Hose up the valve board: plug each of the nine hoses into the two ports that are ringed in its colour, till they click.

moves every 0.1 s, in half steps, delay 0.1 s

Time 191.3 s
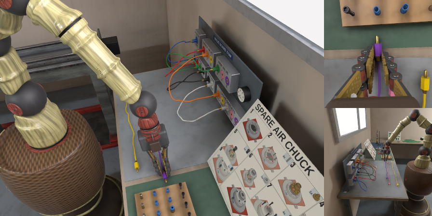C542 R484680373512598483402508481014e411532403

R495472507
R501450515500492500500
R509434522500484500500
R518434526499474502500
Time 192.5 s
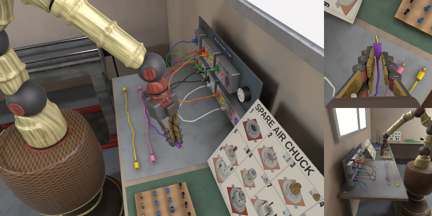C542 R498653387517598489428505431013e403523409

R544472531498464499500
R547476529497462501500
R549482528499462502500
R552488527500464500500
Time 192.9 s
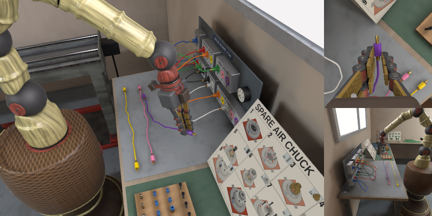C542 R507648393518598492447503415013e407523410

R552494527498464499500
R551500524498464499500
R551506524498464499500
R552512521499462497500
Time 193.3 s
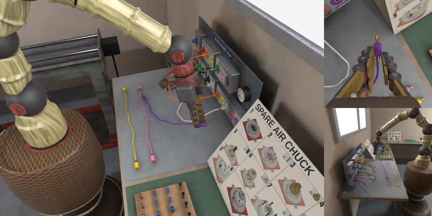C542 R519648399519598497472502404013e416526410

R551516518499462497500
R549522517499464497500
R550526516496464499500
R548532515496468499500
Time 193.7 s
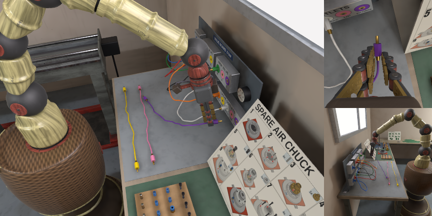C542 R532653403519598502503501400013e429534410

R546536514499474497500
R536532511501486498500
R523520506501494498500
R509506503
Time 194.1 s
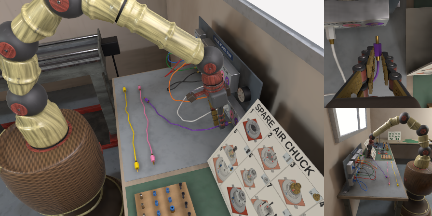C542 R541660406519598504519500402013e436539410

hold
hold
hold
R499496502497500508500
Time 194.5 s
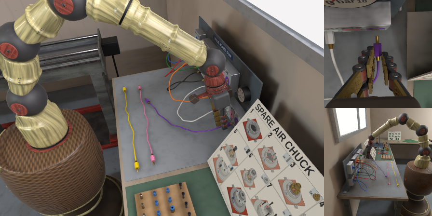C542 R542661406520598504520500402013e438540410

R501496504497500514500
R504496506
R508496503
R508494503
